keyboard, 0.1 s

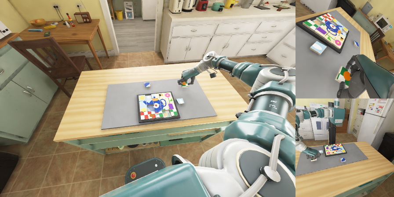R 269 531 506, 0 100 3, -100 0 -3, 25, tips 17 19 107, 17 74 108, 6 44 64, -10 41 57, -21 40 52. Base. Camera 578, 0 81 58, 100 0 0

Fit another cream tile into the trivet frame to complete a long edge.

> a12 r1 s18 q8 x15
